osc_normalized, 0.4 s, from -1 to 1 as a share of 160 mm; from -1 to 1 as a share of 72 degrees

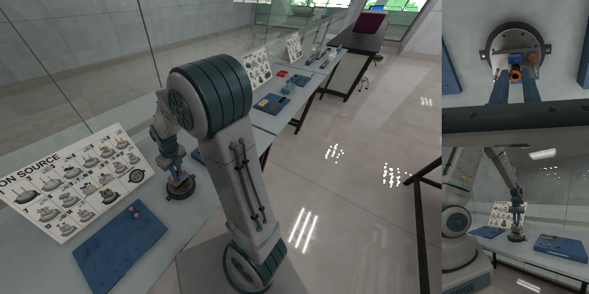R 456 145 132, 1 0 -100, 50 -87 1, 18. Base. Camera -1 120 698, 65 -26 -71, -37 -93 0

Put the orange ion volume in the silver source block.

[0.009, 0.001, -0.061, 0.000, 0.000, 0.000, 0.82, 0.000, 0.000, 0.000]
